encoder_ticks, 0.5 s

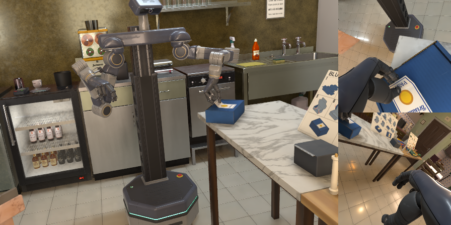R joints 78 25 -23 127 77 -115 -34, 330 -297 993, 21 15 -97, 79 56 26, 71, tips 16 4 124, 23 89 125, 6 90 125, -10 40 66, -21 39 60. L joints 60 81 -88 100 92 -94 -93, 412 276 914, 31 33 -89, 62 64 45, 1, tips 15 -38 124, 23 -53 125, 7 -55 125, -10 -43 56, -22 -42 51. Torso joints 557. Base. Camera 1856 -443 1335, -92 28 -28, 31 95 -8
2939,2330,1783,3496,2921,737,1664,71,16,4,124,23,89,125,6,90,125,-10,40,66,-21,39,60,2735,2971,1046,3191,3091,978,985,1,15,-38,124,23,-53,125,7,-55,125,-10,-43,56,-22,-42,51,557,0,0,2048

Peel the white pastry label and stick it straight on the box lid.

2940,2330,1783,3496,2921,737,1664,70,15,4,124,23,90,125,6,90,125,-10,40,65,-21,39,60,2719,2940,1075,3047,3207,906,871,18,15,-31,124,23,-67,125,7,-63,125,-10,-41,62,-21,-40,56,557,0,0,2048
